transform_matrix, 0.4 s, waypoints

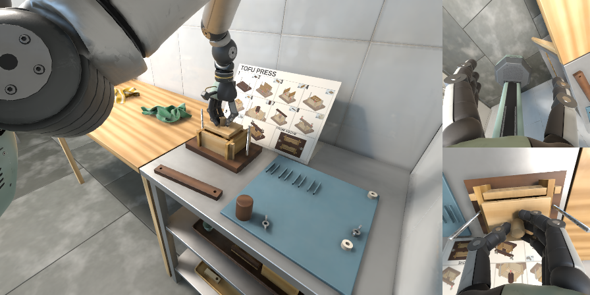R 489 -534 132, 0 0 -100, 79 62 0, 20, tips 0 -17 145, 23 13 145, 0 20 147, -23 13 145. L 486 -12 189, 0 0 -100, 0 -100 0, 126, tips 0 76 145, 23 -74 147, 0 -74 147, -23 -74 147. Base. Camera -195 -368 483, 81 -19 -55, -22 -97 0
right matrix: -0.616 0.788 0.001 0.489 0.788 0.616 0.001 -0.534 0.000 0.001 -1.000 0.132; gripper: 0.020; thumb: 0.000 -0.017 0.145; index: 0.023 0.013 0.145; middle: 0.000 0.020 0.147; ring: -0.023 0.013 0.145
left matrix: 1.000 0.000 -0.002 0.486 0.000 -1.000 0.002 -0.012 -0.002 -0.002 -1.000 0.189; gripper: 0.126; thumb: 0.000 0.076 0.145; index: 0.023 -0.074 0.147; middle: 0.000 -0.074 0.147; ring: -0.023 -0.074 0.147
base: 0.000 0.000 0.000

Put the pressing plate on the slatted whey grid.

right matrix: -0.610 0.792 -0.006 0.488 0.792 0.610 -0.003 -0.536 0.001 -0.006 -1.000 0.117; gripper: 0.004; thumb: 0.000 -0.013 0.143; middle: 0.000 0.011 0.144
left matrix: 1.000 0.000 -0.001 0.486 0.000 -1.000 0.001 -0.012 -0.001 -0.001 -1.000 0.189
